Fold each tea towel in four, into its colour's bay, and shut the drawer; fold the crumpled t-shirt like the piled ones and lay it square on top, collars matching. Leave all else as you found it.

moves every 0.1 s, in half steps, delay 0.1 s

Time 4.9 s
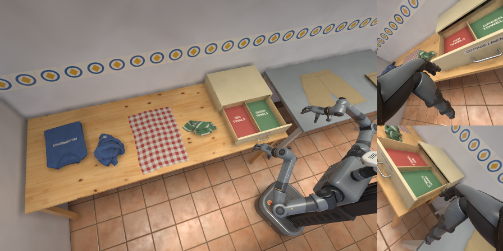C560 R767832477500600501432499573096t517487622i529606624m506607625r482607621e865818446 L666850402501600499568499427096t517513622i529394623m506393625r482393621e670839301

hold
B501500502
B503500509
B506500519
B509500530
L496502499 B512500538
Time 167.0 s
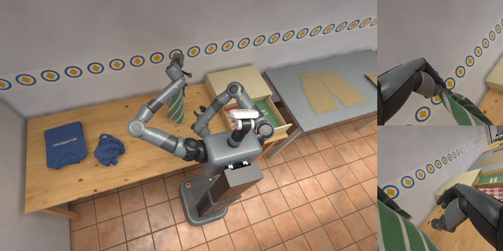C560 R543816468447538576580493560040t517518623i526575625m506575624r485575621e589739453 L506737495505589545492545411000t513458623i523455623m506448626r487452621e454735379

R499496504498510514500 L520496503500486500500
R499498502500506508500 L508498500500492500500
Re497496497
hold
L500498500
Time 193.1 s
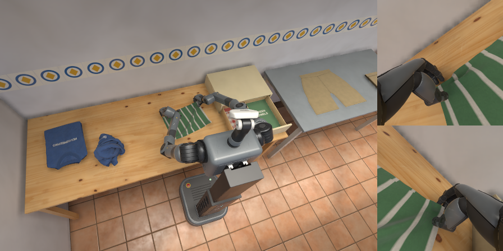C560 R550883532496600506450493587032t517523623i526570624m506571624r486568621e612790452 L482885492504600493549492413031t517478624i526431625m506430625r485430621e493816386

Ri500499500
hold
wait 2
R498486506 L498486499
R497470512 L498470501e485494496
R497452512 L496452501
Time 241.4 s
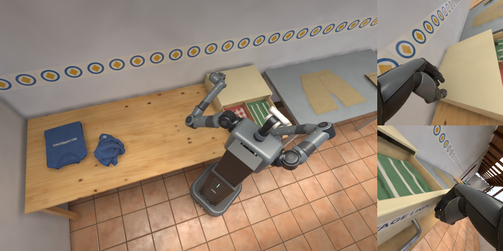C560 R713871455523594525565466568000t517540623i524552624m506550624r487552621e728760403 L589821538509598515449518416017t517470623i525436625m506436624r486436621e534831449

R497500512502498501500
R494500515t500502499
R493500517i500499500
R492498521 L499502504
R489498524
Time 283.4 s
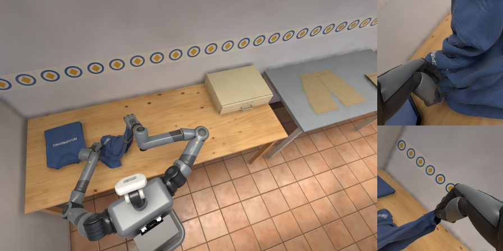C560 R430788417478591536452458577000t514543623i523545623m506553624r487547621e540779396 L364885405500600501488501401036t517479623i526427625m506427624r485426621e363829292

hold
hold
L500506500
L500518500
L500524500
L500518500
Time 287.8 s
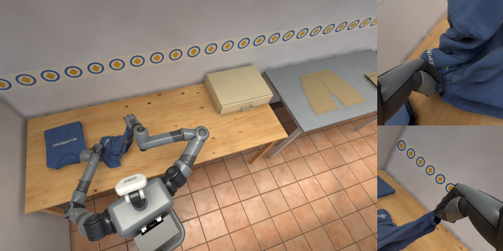C560 R430788417478591536452458577000t514543623i523545623m506553624r487547621e540779396 L364889405500600501488501401000t517457624i524442624m506447626r487451620e364831292

L497454495502498499500
L497446495504494499500
L498448493504494499500
L498450493504494499500
L496450493504492499500
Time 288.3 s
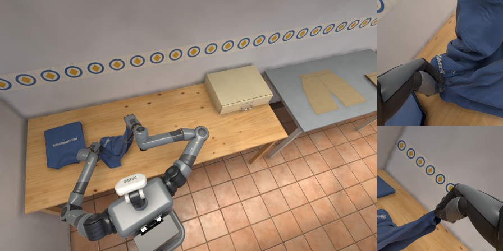C560 R430788417478591536452458577000t514543623i523545623m506553624r487547621e540779396 L364878403501600503491503400000t517457624i524442623m506447626r487451620e362829289

L498450493504492501500
L496452493504494501500
L498460493504496499500
L499470496504496499500
L499484498
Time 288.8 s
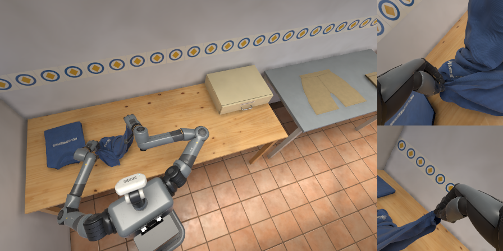C560 R430788417478591536452458577000t514543623i523545623m506553624r487547621e540779396 L363865402500600508497508400000t517457624i524442623m506447626r487451620e359828285

hold
hold
hold
hold
hold
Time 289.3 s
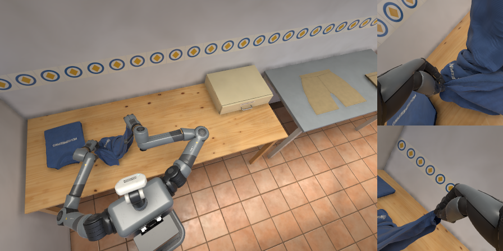C560 R430788417478591536452458577000t514543623i523545623m506553624r487547621e540779396 L362863401500600508498508400000t517457624i524442623m506447626r487451620e359827284

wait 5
R511498507500502500500e507510498 L502484499502498501500
R523498514e515526490 L502466499504494501500
R534496519500504500500e520536489 L502450499506492500500
R543496524500506500500e523542485 L504438499508492500500e493494496
R547494527502508501500e526536482 L504432499510492501500e493488496
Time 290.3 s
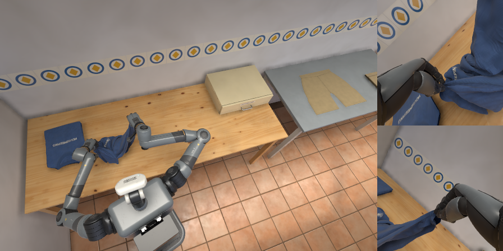C560 R435788420479591536453458578000t514543623i523545623m506553624r487547621e543784395 L363855401500599512503512401000t517457624i524442623m506447626r487451620e358828284

R547494527502508501500e531520477 L504432499510490501500
R545496524500508500500 L504436499508490500500
R545496524500508500500 L504434499510490503500
R547496527500508500500 L502434499510492503500
R547496527501508498500 L504434499508492500500
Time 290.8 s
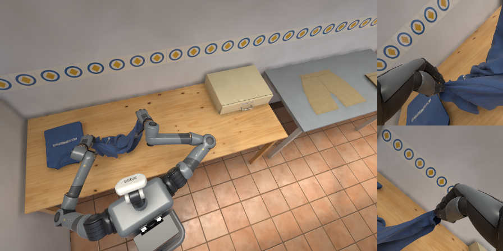C560 R448786427481591537459458581000t514543623i523545623m506553624r487547621e551789388 L364837402497598521511521403000t517457624i524442623m506447626r487451620e357825284

R547494525501506498500 L504432501508492500500
R547494525502506501500 L504434501508492500500
R547496525502508501500 L504434501508492502500
R545496524500508500500 L503434503508494502500
R545496524500506500500 L505434505508494502500
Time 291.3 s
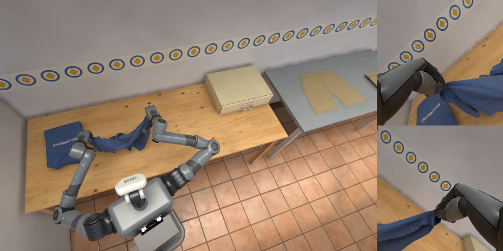C560 R461785434483590539464457583000t514543623i523545623m506553624r487547621e558793382 L364819402494596528518529406000t517457624i524442623m506448626r487451620e355822287

R547496525501506498500 L503436505508494502500
R549496525501508498500 L503434505508494502500
R547494525500508500500 L502434507508494502500
R547494525500506500500e511516482 L502434509508494502500
R547494525500506500500 L502434509508494502500
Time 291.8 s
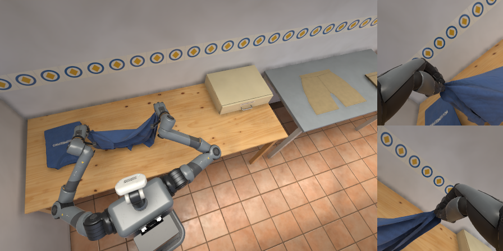C560 R473784441485591540469458585000t514543623i523545623m506553624r487547621e561800377 L365802404491594534523535409000t517457624i524442623m506448626r487451620e354817293

R548494523500506500500 L502434509508494502500
R546494523501506498500 L502436509508494502500
R539496519501506498500 L500446508506496502500
R527498514 L500458506504496501500
R514498508500504500500 L499478502
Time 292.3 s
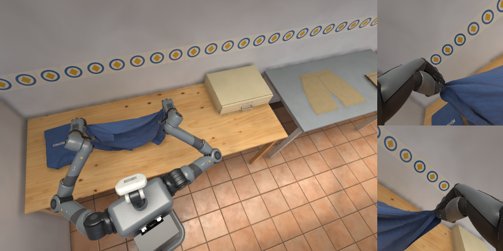C560 R485783447487591540472458586000t514543623i523545623m506553624r487547621e563805373 L365786407488591539526541413000t517457624i524442623m506448626r487451620e354810301

R505498503500502500500 L500494500502500501500
hold
R499500498
hold
R501496498e501494498 L500494500e497490497
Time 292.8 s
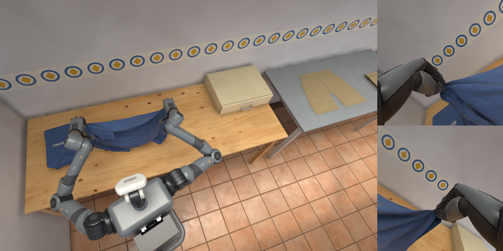C560 R486783447488591540473458587000t514543623i523545623m506553624r487547621e563805372 L365784407488591540527542413000t517457624i524442623m506448626r487451620e354809302

R500486500e501486498 L500486500e497482497
R500476500e501476498 L499476498e499474498
R501466498e501468498 L501468498e500468500
R501458498e500460500 L501458498e500460500
R501450498e499454502 L501450498e499454502
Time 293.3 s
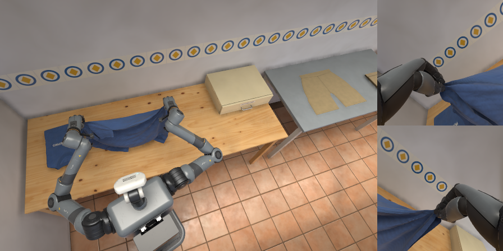C560 R486777447488591540473458587000t514543623i523545623m506553624r487547621e563800372 L365778407488591540527542413000t517457624i524442623m506448626r487451620e353804301

R500444500e499448504 L501442498e498448506
R500448500e499452502 L500448500e499452504
R500456500e500458500 L500458500e500456500
R501456498e501458498 L500458500e500456500
R501454498e501454498 L501454498e500454500
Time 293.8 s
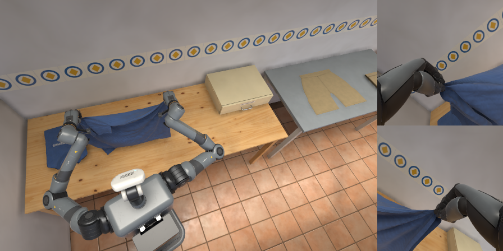C560 R486764447488591540473458587000t514543623i523545623m506553624r487547621e563788373 L365765407488591540527542413000t517457624i524442623m506448626r487451620e353791302

R501454498e501454498 L501454498e500456500
R500454500e500456500 L501454498e500456500
R500454500e500456500 L500454500e500456500
R500456500e501456498 L500454500e500454500
R500456500e501456498 L500456500e500454500
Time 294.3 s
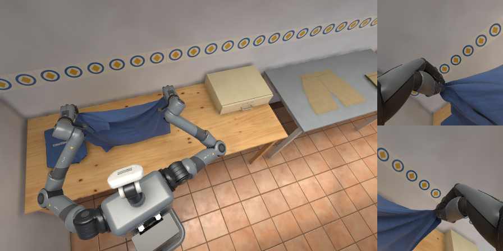C560 R486751447488591540473458587000t514543623i523545623m506553624r487547621e563775373 L365752407488591540527542413000t517457624i524442623m506448626r487451620e353779302

R501452498e500454500 L501454498e500454500
R501452498e500454500 L501454498e500454500
R501454498e500454500 L501452498e500454500
R500454500e501456498 L500454500e500454500
R500454500e500454500 L498452499e500454500
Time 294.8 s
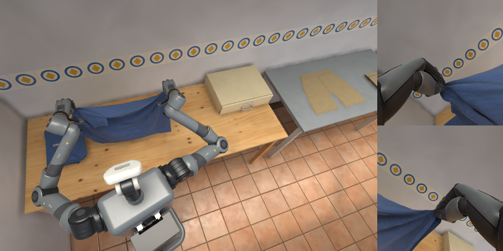C560 R486739447488591540473458587000t514543623i523545623m506553624r487547621e563763373 L365740407488591540527542413000t517457624i524442623m506448626r487451620e353766302

R500454500e500454500 L498454499e500454500
R501456498e501456498 L501456498e500456500
R501458498e501458498 L501458498e501458498
R501464498e501460496 L501464498e499460496
R500472500e502468494 L501472498e499468496
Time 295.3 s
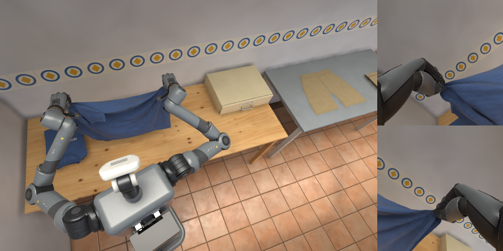C560 R486727447488591540473458587000t514543623i523545623m506553624r487547621e563751373 L365728407488591540527542413000t517457624i524442623m506448626r487451620e353754302

R500482500e501480496 L500482500e499480498
hold
hold
hold
hold
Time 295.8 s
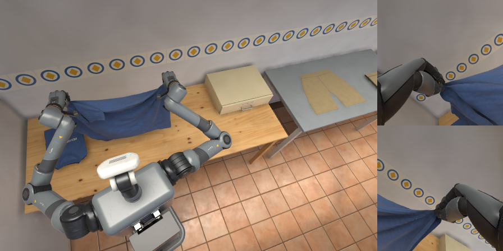C560 R486724447488591540473458587000t514543623i523545623m506553624r487547621e563746372 L365726407488591540527542413000t517457624i524442623m506448626r487451620e353750301

hold
hold
hold
hold
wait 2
L501498498
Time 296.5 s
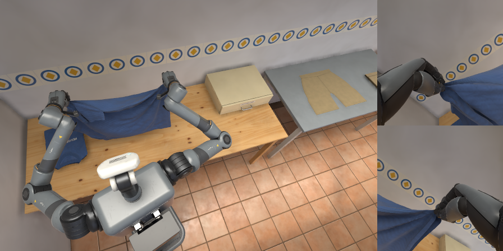C560 R486724447488591540473458587000t514543623i523545623m506553624r487547621e563746372 L365725407488591540527542413000t517457624i524442623m506448626r487451620e353750301

hold
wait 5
R502496499 L500500500
R506494500 L502502499
R508492502 L504504499
R510492503 L504506499
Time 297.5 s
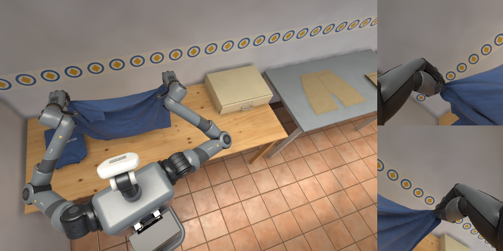C560 R487724447488591540473458587000t514543623i523545623m506553624r487547621e563746372 L365726407488591540527542413000t517457624i524442623m506448626r487451620e353750301

R510492501 L504506501
R508492500 L502506501
R508492502 L502506499
R508490502 L502504499
R510492501 L502504499
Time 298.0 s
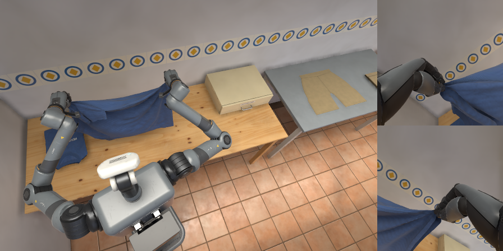C560 R489722448488591540473458587000t514543623i523545623m506553624r487547621e563746372 L366727408488591540527542413000t517457624i524442623m506448626r487451620e354751301

R510492501 L504504499
R510492503 L504506499
R510492503502500501500 L504504501
R508492502 L502504501
R508492502 L502504499
